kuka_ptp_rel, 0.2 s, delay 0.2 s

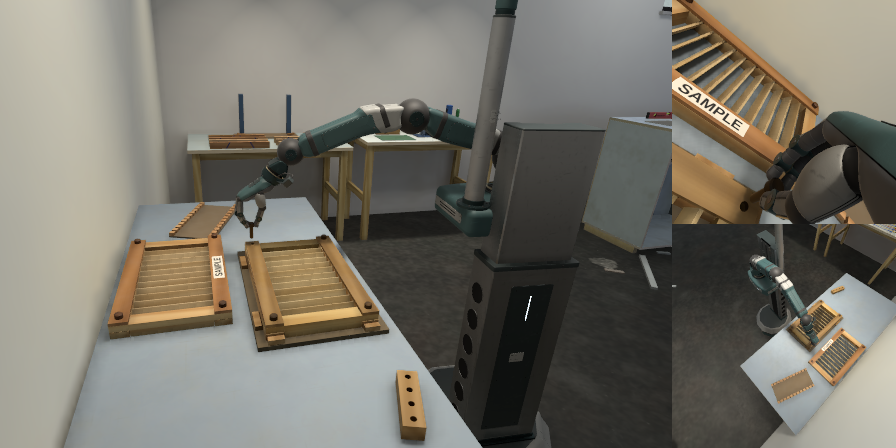R joints -86 65 49 30 0, 100 775 121, 0 0 -100, 7 100 0, 9, tips 16 34 124, 24 58 125, 6 57 125. Torso joints 681. Base. Camera -1136 793 617, 91 -20 -37, -19 -98 5

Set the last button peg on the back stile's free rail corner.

PTP_REL {A1 0.08, A2 0.03, A3 2.10, A4 -2.82, A5 -0.17}
GRIP(0.0)
